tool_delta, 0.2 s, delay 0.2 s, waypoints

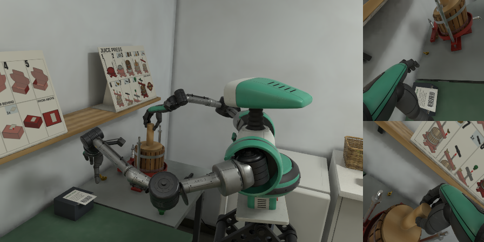R -119 476 1487, -21 97 8, -90 -22 37, 28, tips 14 25 124, 19 67 126, 4 69 126, -12 60 122, -27 88 110. L -292 579 1146, 0 100 2, 22 2 -98, 96, tips 15 31 112, 21 -124 112, 4 -125 113, -13 -125 109, -30 -121 89. Base. Camera 775, 2 28 96, 100 -7 0

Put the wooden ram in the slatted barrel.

R499487553496500499485t504541480i501474490m501485495r500500500l500500500 L501500500500500500500t500500500i500500500m500500501r500500500l500501500 B500500500
